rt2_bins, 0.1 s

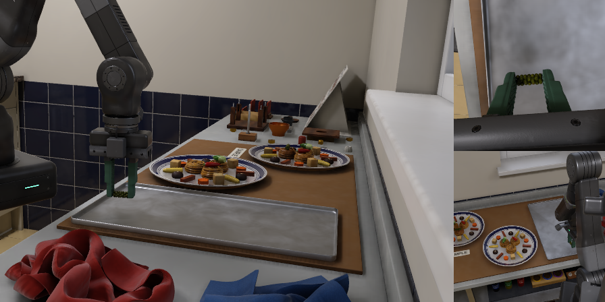R 415 104 49, 0 0 -100, 83 56 0, 31. Base. Camera 1138 -518 356, -59 78 -22, 79 61 6

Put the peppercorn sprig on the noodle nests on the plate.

0 124 144 137 128 128 103 186 128 128 128
